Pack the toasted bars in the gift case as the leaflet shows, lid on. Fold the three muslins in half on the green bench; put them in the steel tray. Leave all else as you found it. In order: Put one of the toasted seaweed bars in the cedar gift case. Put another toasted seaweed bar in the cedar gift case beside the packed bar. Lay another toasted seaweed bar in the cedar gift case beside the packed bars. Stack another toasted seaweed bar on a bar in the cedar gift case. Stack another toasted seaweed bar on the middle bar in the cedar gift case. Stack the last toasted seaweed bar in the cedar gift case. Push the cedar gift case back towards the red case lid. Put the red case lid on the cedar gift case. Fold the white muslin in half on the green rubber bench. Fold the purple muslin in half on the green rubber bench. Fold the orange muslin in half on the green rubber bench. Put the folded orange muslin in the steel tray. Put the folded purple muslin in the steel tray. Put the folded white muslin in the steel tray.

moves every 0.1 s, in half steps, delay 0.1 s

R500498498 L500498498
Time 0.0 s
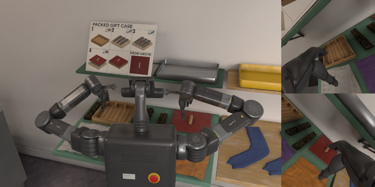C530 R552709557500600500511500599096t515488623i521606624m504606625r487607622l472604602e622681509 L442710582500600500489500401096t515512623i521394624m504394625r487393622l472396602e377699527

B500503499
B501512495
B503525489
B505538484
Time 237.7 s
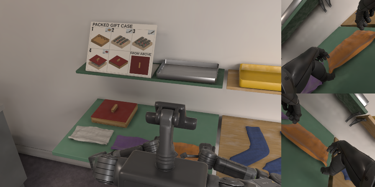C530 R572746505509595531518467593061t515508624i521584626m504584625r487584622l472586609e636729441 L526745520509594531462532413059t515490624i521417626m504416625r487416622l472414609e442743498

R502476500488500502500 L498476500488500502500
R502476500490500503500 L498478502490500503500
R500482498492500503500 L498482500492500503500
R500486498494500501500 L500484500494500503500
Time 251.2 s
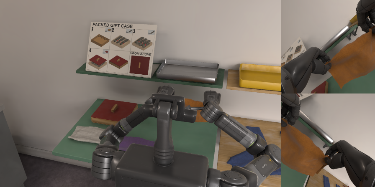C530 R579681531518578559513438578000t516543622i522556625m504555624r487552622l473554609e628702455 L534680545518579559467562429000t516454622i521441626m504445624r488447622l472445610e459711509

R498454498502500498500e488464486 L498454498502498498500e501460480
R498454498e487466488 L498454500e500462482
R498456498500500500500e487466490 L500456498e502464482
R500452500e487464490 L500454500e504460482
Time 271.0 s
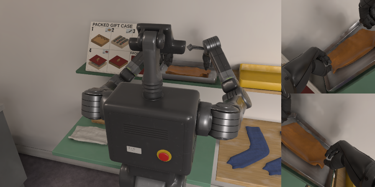C530 R587659589505599515519484597008t515536624i521558625m504559626r487559622l472561609e600655493 L537659602505599516461516409001t516459622i521445624m504442624r487441621l472439609e468654534

R500502502
hold
hold
hold
R501498496500500502500 L499500496
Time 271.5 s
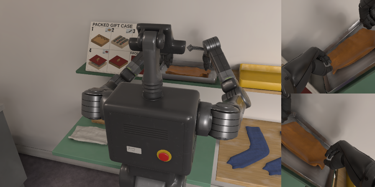C530 R587660590505599515519485597008t515536624i521558625m504559626r487559622l472561609e599655494 L537659603505599515461516409008t515465625i521442625m504441626r487441621l472439609e469654534

R499502494 L499504494
R499506492 L499508494
R497510490 L499508494
R497510490 L497508494
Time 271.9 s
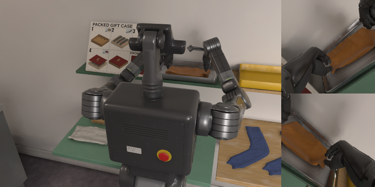C530 R587661589504599515519485597008t515536624i521558625m504559626r487559622l472561609e599655493 L537661602505599515461516409008t515465625i521442625m504441626r487441621l472439609e468655533

R497508490 L497508494
R497506492 L497510494
R499508492 L497508494
R499510492 L497508494498502502500
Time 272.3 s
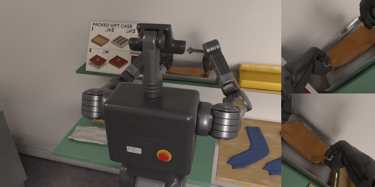C530 R586663588504599515519485597008t515536624i521558625m504559626r487559622l472561609e600658492 L536663601505599515461516409008t515465625i521442625m504441626r487441621l472439609e467657533

R499508490 L499508494
R497506490 L499508494500500500500
R497506490 L499508492
R495508489 L497508492
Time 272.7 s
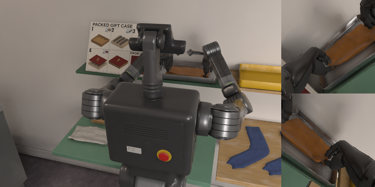C530 R586665587504599515519485597008t515536624i521558625m504559626r487559622l472561609e601660491 L536665601504599515461515409008t515465625i521442625m504441626r487441621l472439609e467658532

R495508489 L497508492
R495506489 L497508494
R497506490 L497508494
R497506490 L497506492
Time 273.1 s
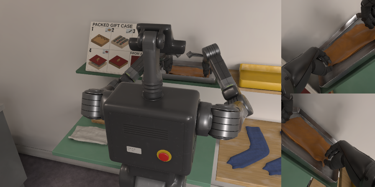C530 R586667585504599515519485597008t515536624i521558625m504559626r487559622l472561609e601662489 L536667600505599515461516409008t515465625i521442625m504441626r487441621l472439609e466660532

R497508490 L497506492
R497506490 L497506492
R497506490 L497508492
R497502492
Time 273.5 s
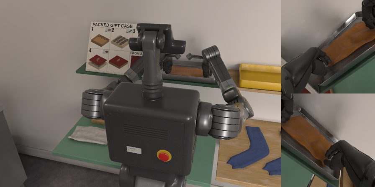C530 R585669583504599515519485597008t515536624i521558625m504559626r487559622l472561609e601664488 L535669598505599515461516409008t515465625i521442625m504441626r487441621l472439609e465662531

hold
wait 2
R498494498502500500500t500494500i500505500m500505499r500505500l500505500 L501494496t500504500i500495500m500496500r500496500l500496500
R498490498t500489500i500511500m500511499r501510500l500509500 L501488496t500510500i500490500m500490500r500490500l500491500
R499482496502502498500t500484500i500516501m500516500r500516500l500511500 L499480496502500500500t500515500i500485500m500485500r501489500l500486500
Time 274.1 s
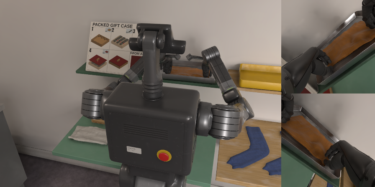C530 R585669583504599515519485597010t515535624i521559625m504559625r487560622l472562609e602664488 L535669598504599515461515409010t515466625i521441625m504441626r487440621l472438609e465663531

R499474494504502499500t500484500i500516500m500516500r501512500l500514500 L499474496504500499500t500517500i500484500m500484500r500484500l499484500
R497468494506500499500r500511500l500512500 L499468494504500499500r500488500l500488500
R499464494506500499500t500493500i500505500m500505500 L497466492504500499500i500494500e495484507
R497464492504500497500t500495500 L499464490504500499500
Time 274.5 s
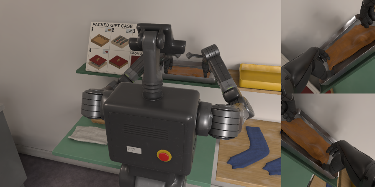C530 R585665582505598517520482596044t515518624i521577625m504577625r488575622l472578610e602663488 L535665598505598517461517410044t515482625i521423625m504423626r487424621l472421609e465661532

R496464487506500497500t500498500 L498464488506500499500
R492466487506500499500 L498466486506500497500
R492468485506500499500 L498466484506500497500
R490470483506500499500t500501500 L498468482506500499500
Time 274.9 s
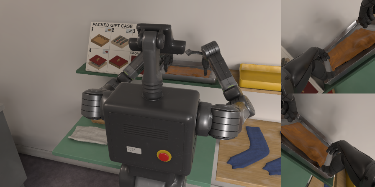C530 R584658581506597521519478596050t515514624i521579626m504579625r488579622l472581609e603662488 L535658596506598521461521410048t515485625i521422625m504422626r487421621l472419609e464659533

R490472481506500497500 L499470480506500499500
R489476476506500499500 L497476477506500499500
R489480474504500499500 L495480473506500499500
R487484472504500499500 L494484469504500499500
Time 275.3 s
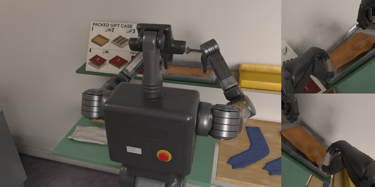C530 R582653578508596526519473595049t515515624i521579626m504579625r488579622l472581609e603662488 L535653592508597525461526411048t515485625i521422625m504422626r487421621l472419609e463658533

R488486470504500499500 L492486467504500499500
R488490470504500499500e509504491 L492488469504500499500
R489490472 L494490471504500499500
R491492479502500498500 L497492477
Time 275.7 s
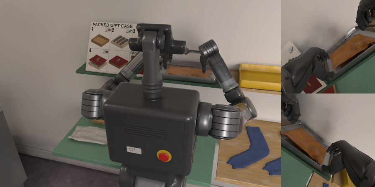C530 R580650572509595529519470594049t515515624i521579626m504579625r488579622l472581609e605663487 L533650587509596528462529412048t515485625i521422625m504422625r487421621l472419609e461660532

R494496485 L498496484
L497496492
hold
hold
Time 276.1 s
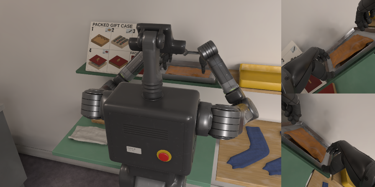C530 R579650570509595530519469593049t515515624i521579626m504579625r488579622l472581609e606664486 L533649584509595529462530413048t515485625i521422625m504422625r487421621l472419609e460661532

R498496498
hold
hold
hold
B497506500
